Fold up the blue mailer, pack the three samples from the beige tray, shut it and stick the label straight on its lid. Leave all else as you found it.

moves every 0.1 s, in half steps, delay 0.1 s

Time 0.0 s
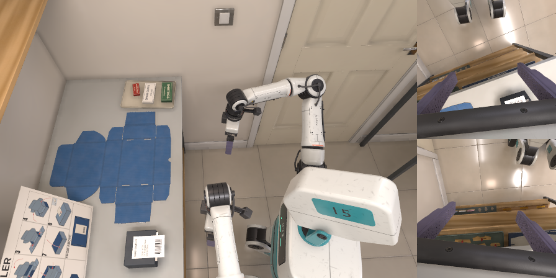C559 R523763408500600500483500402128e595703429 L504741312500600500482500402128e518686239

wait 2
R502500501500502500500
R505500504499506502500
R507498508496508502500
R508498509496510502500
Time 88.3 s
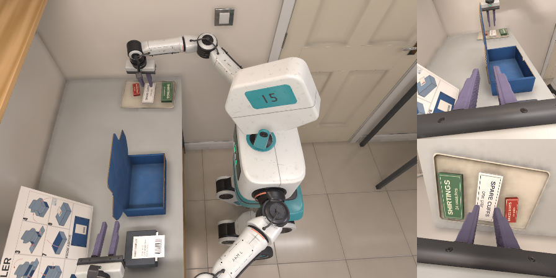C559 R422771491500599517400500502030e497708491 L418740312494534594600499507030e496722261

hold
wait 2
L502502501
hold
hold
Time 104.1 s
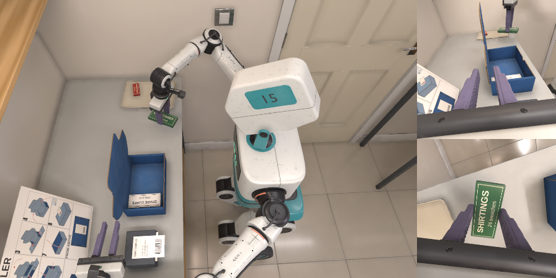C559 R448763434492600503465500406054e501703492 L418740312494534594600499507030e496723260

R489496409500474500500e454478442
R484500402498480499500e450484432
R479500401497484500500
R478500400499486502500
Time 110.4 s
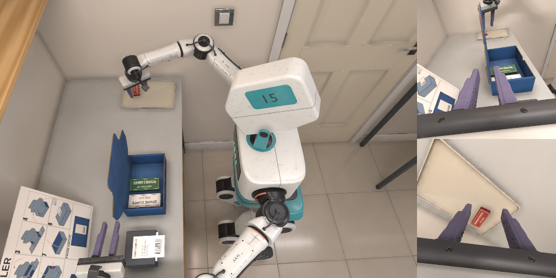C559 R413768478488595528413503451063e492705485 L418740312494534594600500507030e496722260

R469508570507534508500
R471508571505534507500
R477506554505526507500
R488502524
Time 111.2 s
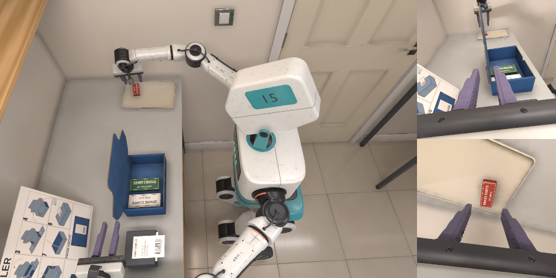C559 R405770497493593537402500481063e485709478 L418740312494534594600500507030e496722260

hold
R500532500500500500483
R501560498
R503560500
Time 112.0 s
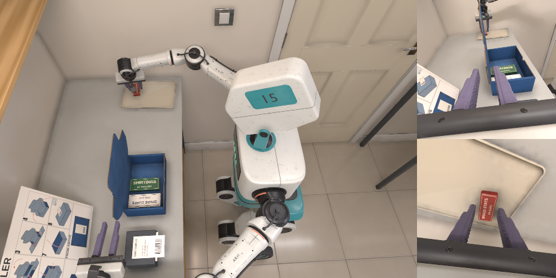C559 R405784497493593537402500481046e484715480 L418740312494534594600499507030e496722260

hold
hold
R500500500500500500479
hold
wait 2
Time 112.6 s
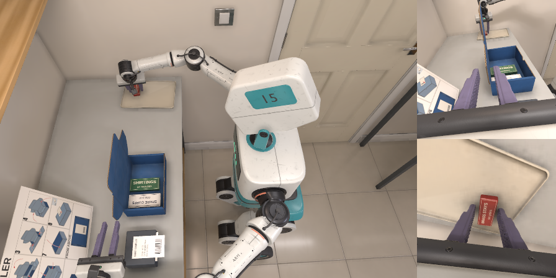C559 R405787497493593537402500481046e484716480 L418740312494534594600499507030e496722260

hold
hold
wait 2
R503460493500496500490
R508424481500492500500
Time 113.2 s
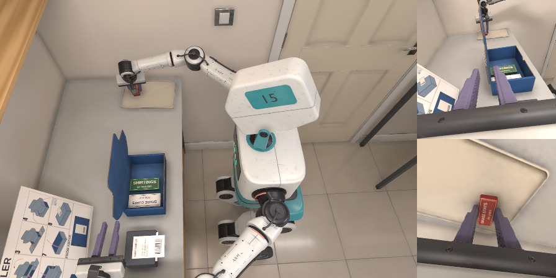C559 R405787497493593537402500481033e484716480 L418740312494534594600499507030e496722260

R517430460500480500500e527456517
R526462439500470500500e533464526
R528480430498466499500
R528484427498464499500
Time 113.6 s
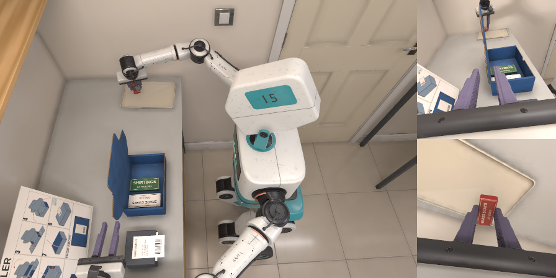C559 R408774489487592536406499467033e490708484 L418740312494534594600499507030e496723260

R529486426498464499500
R530486427498466499500
R529486429500466497500
R528486427500464497500
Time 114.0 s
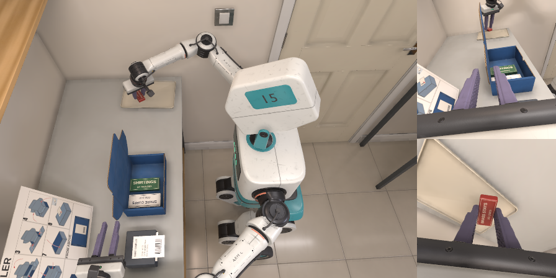C559 R415770473478593531418499442033e496705489 L418740312494534594600499507030e496723260

R529486426500464500500
R530486427500466500500e510486503
R530484427498466499500e507484498
R529484426498464499500e504488498
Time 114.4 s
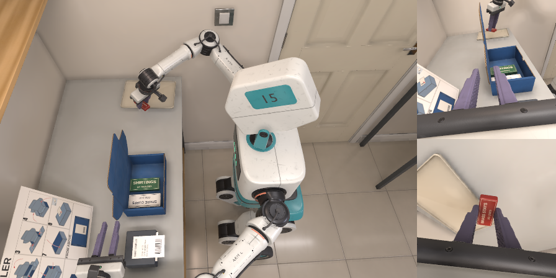C559 R422767456470592524437500422033e498702490 L418740312494534594600499507030e496722260

R530486427498464499500e501490496
R530486427498464499500e499488492
R530486421498464499500
R528486417500466500500
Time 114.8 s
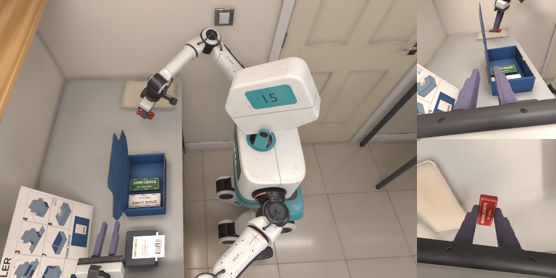C559 R428764440465593515461500408033e499700489 L418740312494534594600499507030e496723260

R520492411500472500500
R512498402500476500500
R506500397498478499500e462480442
R503500397498482499500
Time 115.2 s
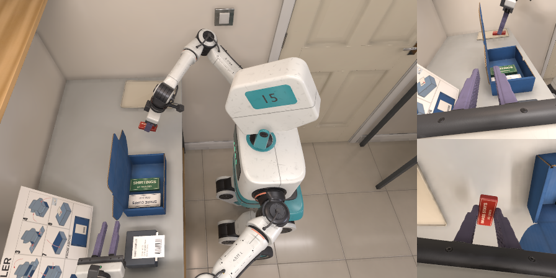C559 R433762420463593507482500402033e493697482 L418740312494534594600499507030e496722260

R502502399500484500500
R502504399499482502500
R502502399497482500500
R499508402497484500500
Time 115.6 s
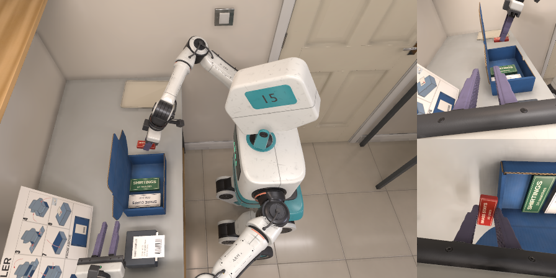C559 R434762395463593501498500400033e483694462 L418740312494534594600499507030e496722260

R489536424500488500500e474510440
R481558454499490502500e477520458
R485542480
R495514496
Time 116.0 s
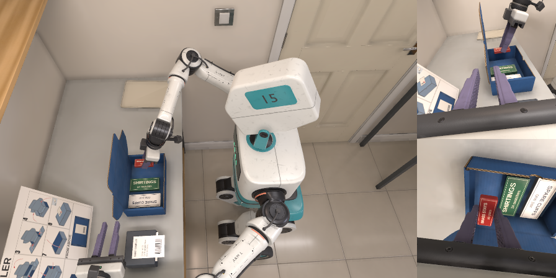C559 R432770380463593498506500400033e479696453 L418740312494534594600499507030e496722260

hold
hold
R499538502
R499574502
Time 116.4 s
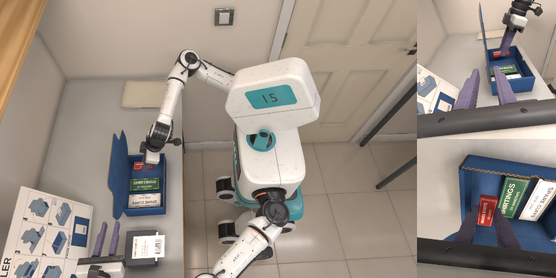C559 R431771380463593497507499400033e478697453 L418740312494534594600500507030e496722260

R500574500
R500552500
R500526500
hold
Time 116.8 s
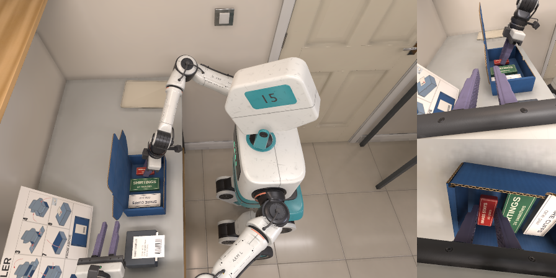C559 R431786380463593497506500400033e475704452 L418740312494534594600499507030e496722260

R500500500
hold
R500500500500500500510
R500500500500500500509
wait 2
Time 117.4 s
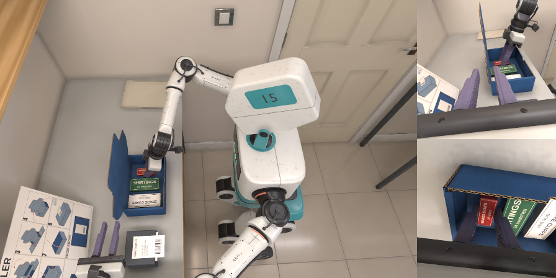C559 R431787380463593497507499400039e475704452 L418740312494534594600500507030e496722260

hold
hold
R500492500
R500456500
R502416501
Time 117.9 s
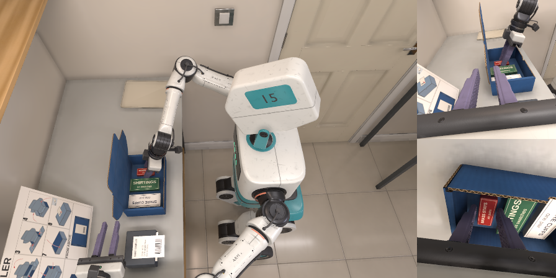C559 R431786380463593497507499400042e475704452 L418740312494534594600499507030e496722260

R510402503
R517408508498504496500
R514432521490512490500e522476530
R507460536483518483500e519494546
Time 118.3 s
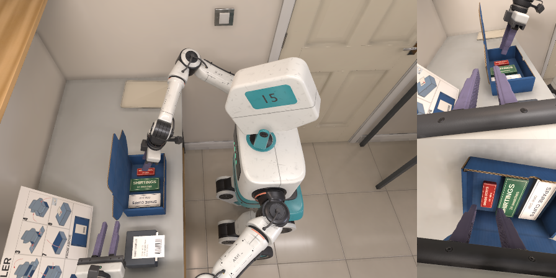C559 R433767381463593497505498400042e479696455 L418740312494534594600500507030e496722260

R502478542479520481500
R500486541478522480500
R499488540478522480500
R497488542481522479500
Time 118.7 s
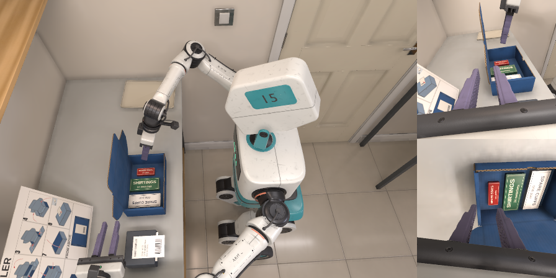C559 R434760389475596487489484402042e483697466 L418740312494534594600499507030e496723260

R497488542481522479500
R497488539479520481500
R499488540479520481500
R499488540479522481500
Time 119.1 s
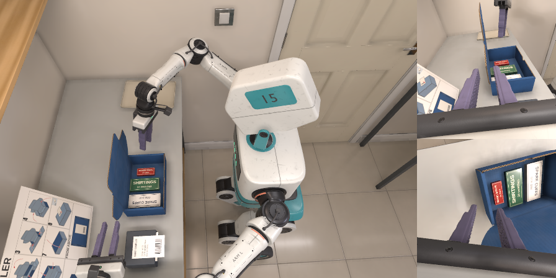C559 R434757398487596474470472409042e486702476 L418740312494534594600500507030e496723260

R497486539479522481500
R496486540479522481500
R496486540479522481500
R497486539479520481500
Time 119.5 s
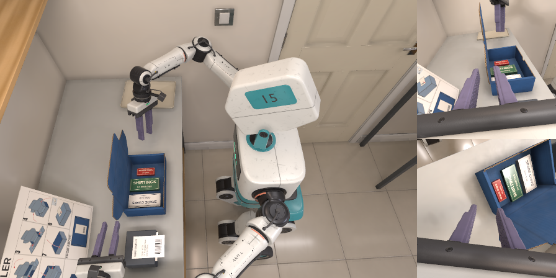C559 R433754408496591459448463423042e491708486 L418740312494534594600500507030e496723260

R496484537479520481500e517512524
R494486536479522481500e517510521
R492486529479522481500
R488486521478520480500
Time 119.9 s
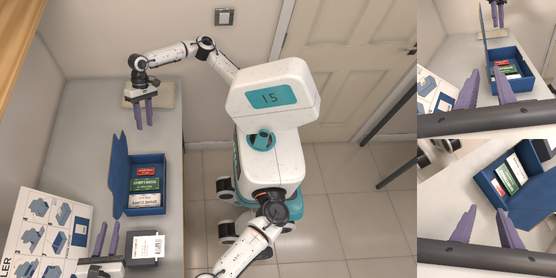C559 R432751416501584446433461437042e494710490 L418740312494534594600500507030e496722260

R483486512478520480500
R481486508479522481500
R479486504479522481500
R477486500479522481500
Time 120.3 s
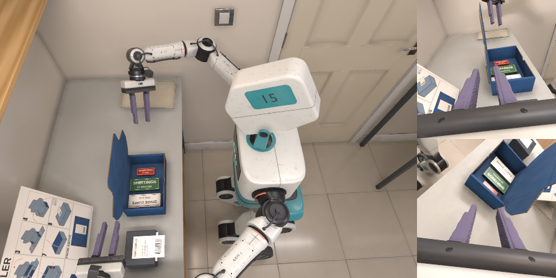C559 R429747419503574433418463455042e495713491 L418740312494534594600499507030e496723260

R477486497479522481500
R475486496479522481500
R474486497479522481500
R476486498478520482500
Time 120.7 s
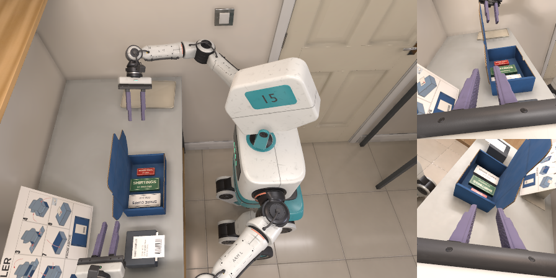C559 R423744419501561420406473478042e493717491 L418740312494534594600500507030e496723260

R476486498478520482500
R473486499479522481500
R474486497479522481500
R473484499478522482500
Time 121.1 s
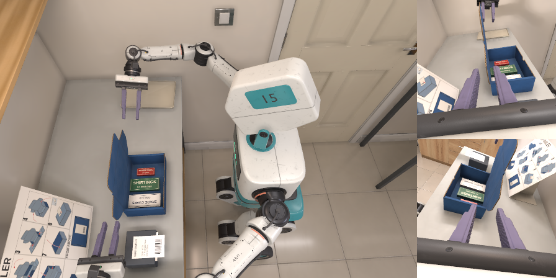C559 R417741418495547412401485497042e493720492 L418740312494534594600500507030e496723260

R473486499478522482500
R474486500479520481500
R486492499487512487500
hold
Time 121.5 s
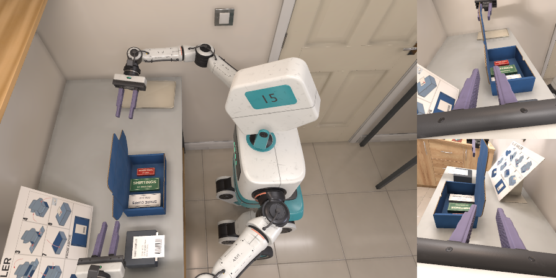C559 R412738418488536407401498512042e494723492 L418740312494534594600500507030e496723260

hold
hold
hold
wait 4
R482502491500500500524 L499512543500500503496
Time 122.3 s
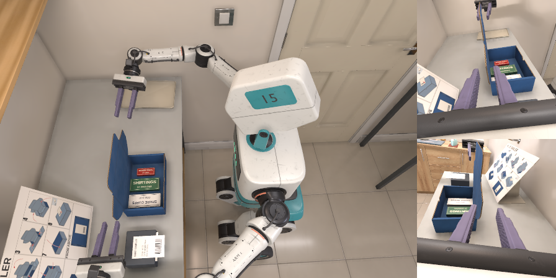C559 R411738418487534407401500514042e494723493 L418740312494534594600499507030e496723260

R461506482e466494465 L498526583e506504492
R452508477 L496528592500502503500e503504500
R455508477 L495524580e495506506
R468510467 L495522573e492504509
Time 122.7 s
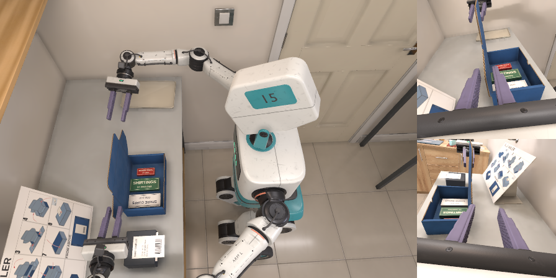C559 R402739413487534407401500514066e485722483 L417746330494534594600502506026e496724260

R483514458 L496520566e488504511
R494516454 L497516562
R499516456 L496518556
R500510474500502500500 L497512536
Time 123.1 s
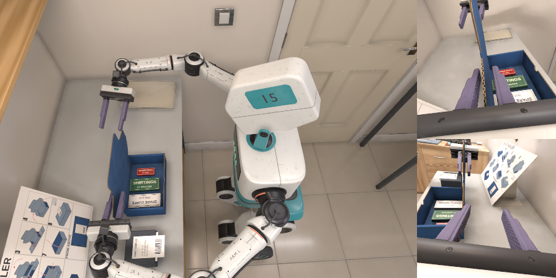C559 R400742405487534407401500514066e483723480 L416749343494534594600502506026e494725262

hold
R500500500
R500500500
L500500500
hold
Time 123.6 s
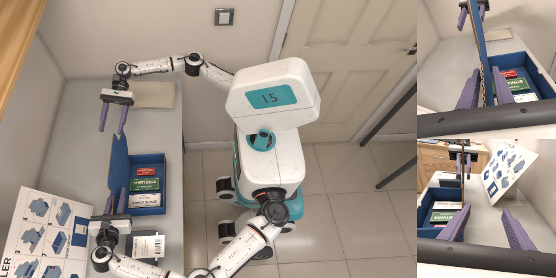C559 R400743402486534407401500515066e483724480 L416750346494534594600502506026e493725263

hold
R499500502
hold
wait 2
L501500498500498500474
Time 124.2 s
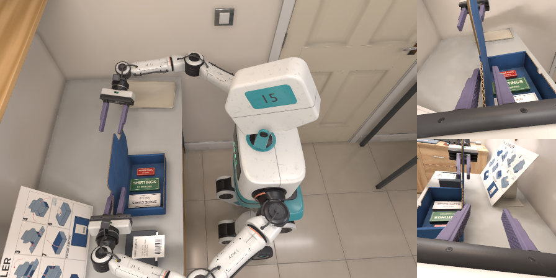C559 R400743403486534407401500515066e483724480 L416750346494534594600502506026e493725263

R504500498
R528502491500498500500
R552506486500496500500
R563510473500492500500
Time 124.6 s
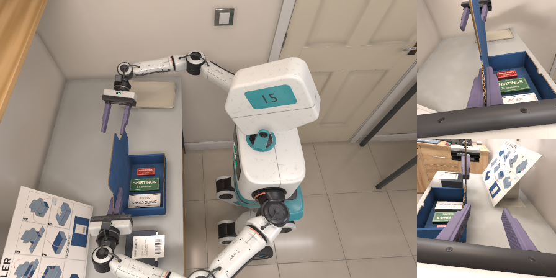C559 R404743401487534407401500514066e484724482 L416750345493534594600502507003e494725263

R558514459500484500500
R545520447501480498500
R533524439501480498500
R520518434502480501500
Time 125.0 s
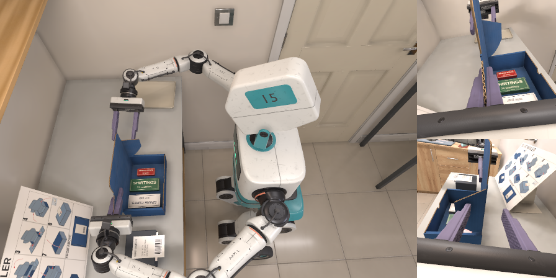C559 R416746391499534406400501502066e486726484 L417750345494534594600502506003e493725263

R508508432502482501500e463496447
R493500435e464492448
R485500445500498500500e475494457
R489502468e486500476 L503500503500500500500
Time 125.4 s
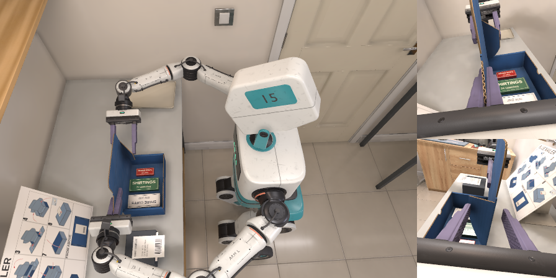C559 R416747379507534406400500493066e480725475 L416750345493534594600501507003e494725263

hold
hold
R500500500
hold
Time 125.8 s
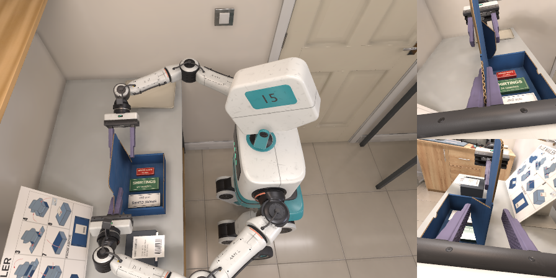C559 R415748376507534406400500493066e478725472 L416750345492534594600501508003e494725262

R500500500500500500460
R500500500500500500460
R500500500500500500460
hold
R498500499500500500460
R497500500500500500466
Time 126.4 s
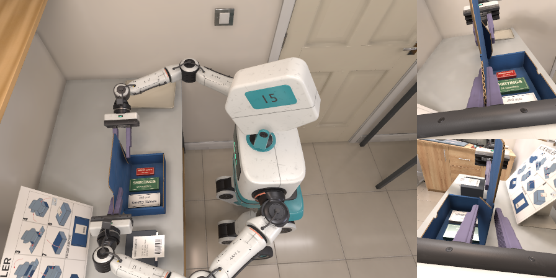C559 R415747376507534406400500493026e478725472 L416750345492534594600501508003e494725262

R499500502
hold
hold
hold
L500500500500500500523
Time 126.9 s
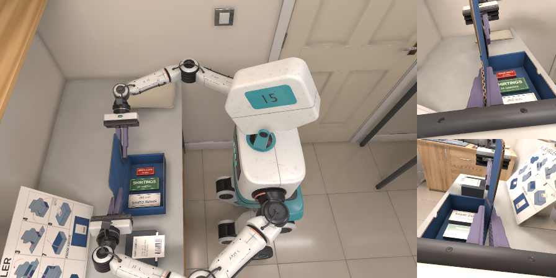C559 R415747376508534406400500492009e478726472 L416750346493534594600501507003e494725263

hold
hold
hold
R500500500500502500500
hold
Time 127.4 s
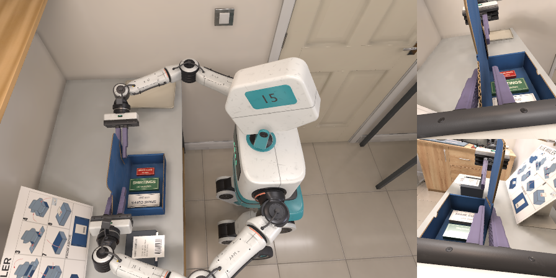C559 R415747376507534406400500493009e478725472 L416750346493534594600501507026e494725263

L502496478
L504488441
L505482417
L505480411
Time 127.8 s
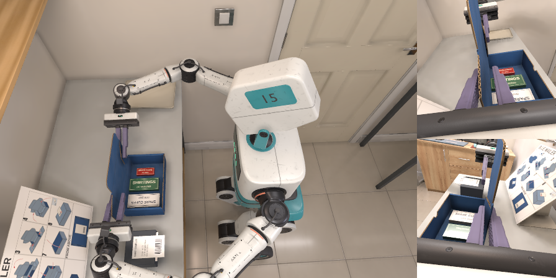C559 R415747376507534406400500493009e478725472 L417748335493534594600501507026e496725260

L518486430
L540492460
L551496494e544490464
L552498524
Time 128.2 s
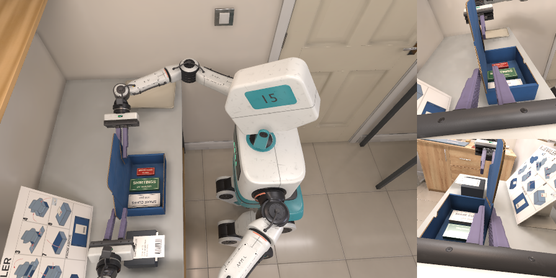C559 R416747376508534406400500491009e478725472 L423746325492534594600501508026e501725255

L543498545
L527496555
R501500498499506507500 L518498545
R512500497499504520500 L522506528500502503500
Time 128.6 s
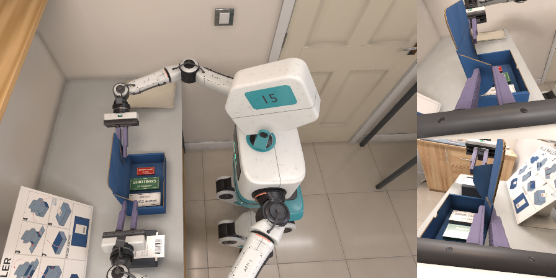C559 R415747377507534406400500492009e478726472 L430745333492534594600501508026e508724250

R520502498497502529500 L525512510499502507500
R524504499496500530500 L526514503500502510500
R523504500497500529500 L523516503500500510500
R523506500499500530500 L523520503501500508500
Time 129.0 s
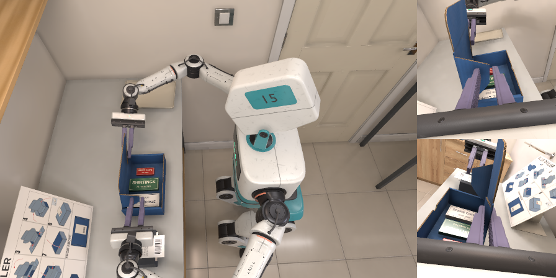C559 R420748377499534406403479494009e483727480 L436748335491534594600507507026e512725248

R523508500498498532500 L523522503499502507500
R523510500496498530500 L522522502498502509500
R523510500497498529500 L519522502498500509500
R523512500497498529500 L519524502498500509500
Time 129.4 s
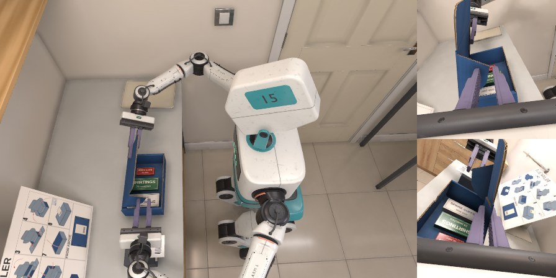C559 R424750377491531405410456494009e488730487 L440752336488533594599514508026e517727245

R521514499496498530500e524514524 L516524503498502509500
R520514501496498530500e522516520 L516526503498502509500e516502493
R520514501497498529500e520526516 L513526503501500508500
R520516501497498529500e522524518 L512526502501500508500
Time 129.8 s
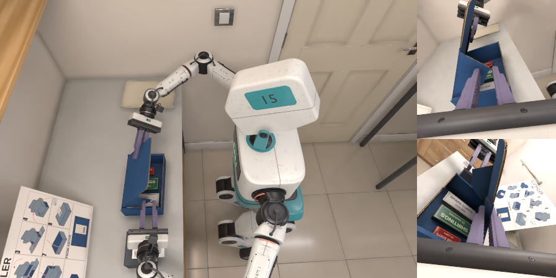C559 R429753377484527405423437495009e494733493 L444758336486533593598521507026e522729243

R516516500497498523500e515526510 L510522500498500506500
L504508501
R500502500499500502500
hold
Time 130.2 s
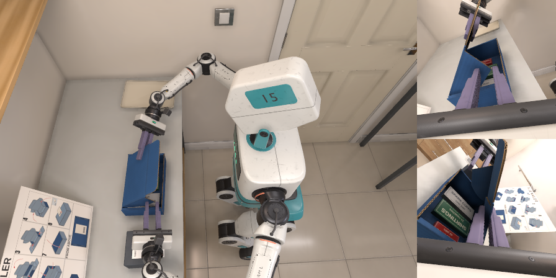C559 R431755377482524405432427495009e497737495 L446761336484533593597524507026e524729242

hold
L501484473498500496475
L500462449496500492500
L499436463493498487500
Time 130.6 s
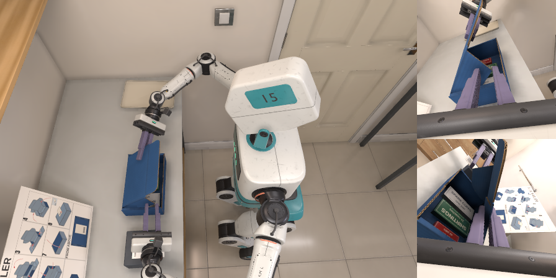C559 R431755377482524405432427495009e497737495 L446757330485535593597522507026e526728242

L498418490492496481500
R500500500 L497408503489494478500
L499410507489494478500
L500424526491494482500
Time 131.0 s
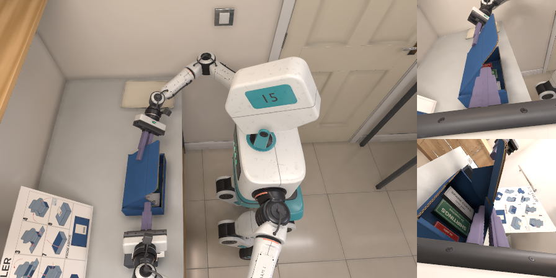C559 R431755377482524405432427495009e497737495 L446740329488543590599509510000e524723242

L501444547494492488500
L505474571498490493500e487474510
L510500583500488497500
L525522571500488500500
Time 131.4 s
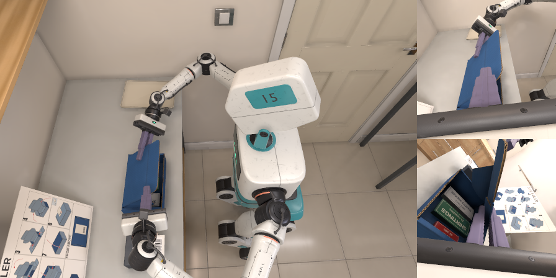C559 R431755377482524405432427495009e497738495 L447731342486547587599501516000e519717245

L536540552502486501500
L536552539502484501500
L528566535500484500500
L510576529501486498500
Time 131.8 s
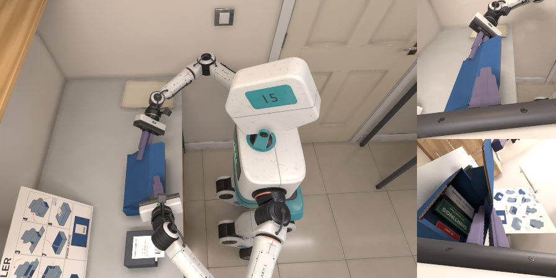C559 R432756378483524404433426493009e497738495 L453739352475547585596502527000e523717244

L495578519501488498500
R501496496497504500500 L488570508498492499500
R502498494496504505500 L491558505
R504500495497502507500 L486544502e486502504
